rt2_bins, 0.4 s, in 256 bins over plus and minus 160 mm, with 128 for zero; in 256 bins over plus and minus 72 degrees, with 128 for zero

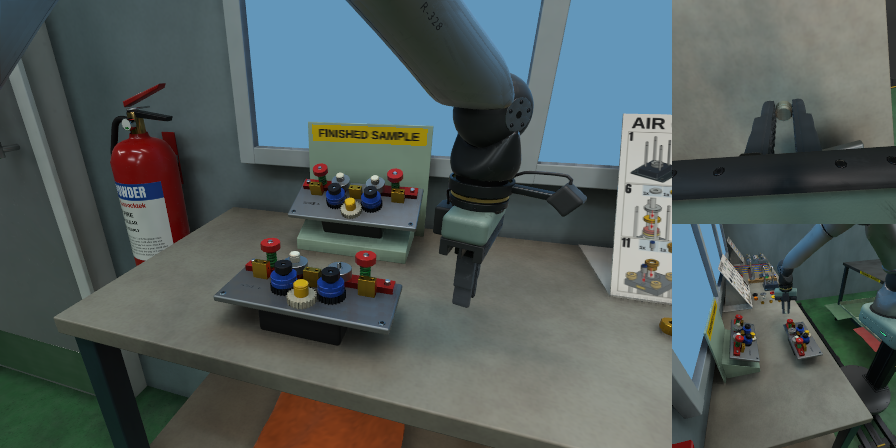R 528 -168 76, 1 0 -100, -97 26 -1, 15. Base. Camera 92 -137 345, 87 29 -39, 31 -95 -1

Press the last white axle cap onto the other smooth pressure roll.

0 134 194 158 128 128 128 230 128 128 128
